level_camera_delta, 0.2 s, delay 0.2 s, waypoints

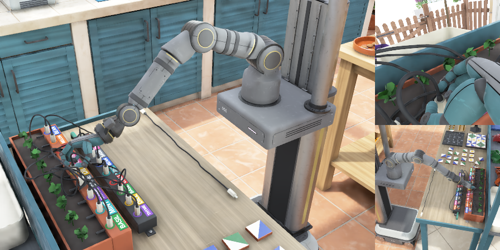R -319 736 920, -24 56 -79, -96 0 29, 9, tips 14 24 91, 14 55 92, 5 36 63. Base. Camera 841, 0 54 84, 100 0 0

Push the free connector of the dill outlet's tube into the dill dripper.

R500495505499500501499t500500500i500500500m500500501 B500499500
